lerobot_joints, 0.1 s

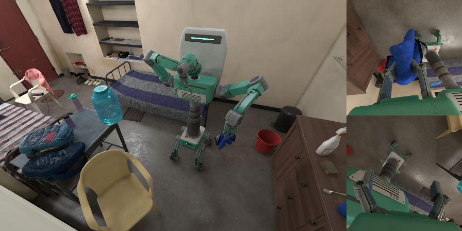R joints 148 12 78 102 -34 -83 56, 294 -10 1160, 0 1 -100, 43 -90 -1, 116. L joints 147 41 24 91 -43 -84 28, 476 414 1027, -20 -3 -98, 17 -99 -1, 11. Torso joints 236. Base. Camera 1283 431 1867, -66 -37 -66, -45 89 -4
{"right_j1.pos": 148.2, "right_j2.pos": 11.6, "right_j3.pos": 78.4, "right_j4.pos": 102.2, "right_j5.pos": -33.8, "right_j6.pos": -83.4, "right_j7.pos": 55.6, "right_grip.pos": 100, "left_j1.pos": 147.4, "left_j2.pos": 40.8, "left_j3.pos": 24.4, "left_j4.pos": 90.9, "left_j5.pos": -43.1, "left_j6.pos": -84.4, "left_j7.pos": 28.4, "left_grip.pos": 9, "t1.pos": 236.0, "forward.pos": 0.0, "left.pos": 0.0, "turn_left.pos": 0.0}

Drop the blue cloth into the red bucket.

{"right_j1.pos": 148.3, "right_j2.pos": 11.2, "right_j3.pos": 78.5, "right_j4.pos": 102.0, "right_j5.pos": -33.7, "right_j6.pos": -83.4, "right_j7.pos": 55.8, "right_grip.pos": 100, "left_j1.pos": 147.6, "left_j2.pos": 41.1, "left_j3.pos": 24.2, "left_j4.pos": 91.1, "left_j5.pos": -43.1, "left_j6.pos": -84.3, "left_j7.pos": 28.7, "left_grip.pos": 5, "t1.pos": 236.0, "forward.pos": -17.6, "left.pos": 33.7, "turn_left.pos": 5.0}
